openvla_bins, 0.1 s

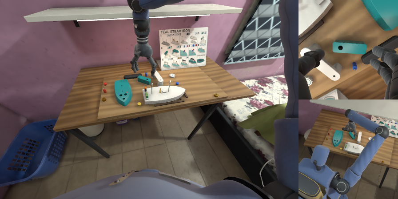R -34 -187 662, 1 67 74, -89 -34 31, 104, tips 0 -64 176, 15 62 178, -15 63 178. Base. Head 3 48. Camera 479, 0 -67 -75

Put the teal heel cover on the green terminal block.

128 128 130 128 128 128 175 128 128 128 128 128 128 128 128 128 128 128 128 128 128
